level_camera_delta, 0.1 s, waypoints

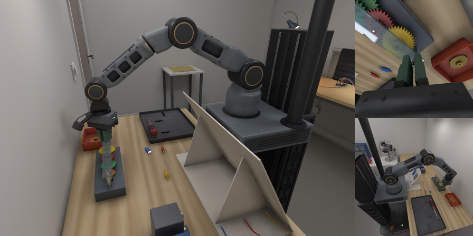R -271 401 682, 1 100 0, -96 1 29, 8. Base. Camera 498, 0 43 90, 100 1 0

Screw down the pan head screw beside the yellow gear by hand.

R500500500501533500492
